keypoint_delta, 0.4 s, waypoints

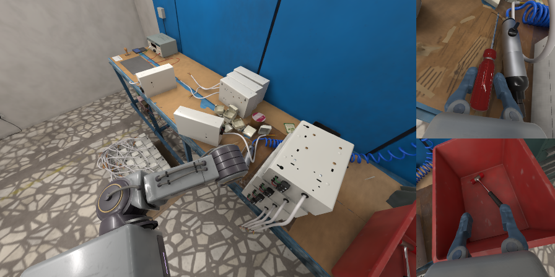R 570 488 -169, 65 67 36, 50 -1 -87, 50. L 141 692 350, 50 62 60, 82 -13 -56, 29. Base. Head 67 53. Camera 713, 0 80 60, 100 0 0

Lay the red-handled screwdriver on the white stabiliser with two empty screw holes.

R500500500 L462477443474503520521495486 B500500500
